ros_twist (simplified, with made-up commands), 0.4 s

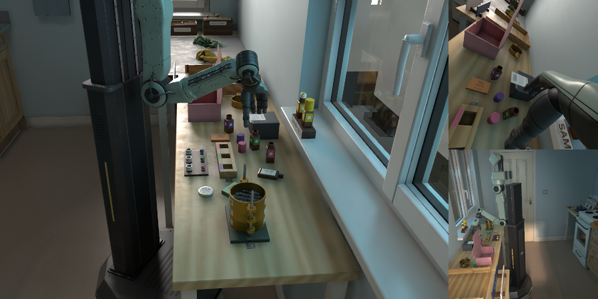R 350 151 147, 6 -2 -100, -8 100 -2, 115, tips 19 -13 148, 27 125 149, 5 126 150, -16 126 145. Base. Camera 781 -1181 770, -33 81 -48, 92 38 2

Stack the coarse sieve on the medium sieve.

twist: {linear: {x: -0.086, y: 0.225, z: -0.013}, angular: {x: 0.03, y: -0.05, z: 0.78}}
gripper: {position: 0.115}
thumb: {thumb_x: 0.000, thumb_y: 0.000, thumb_z: 0.000}
index: {index_x: 0.000, index_y: 0.000, index_z: 0.000}
middle: {middle_x: 0.000, middle_y: 0.000, middle_z: 0.000}
ring: {ring_x: 0.000, ring_y: 0.000, ring_z: 0.000}
cmd_vel: {linear: {x: 0.000, y: 0.000}, angular: {z: 0.000}}
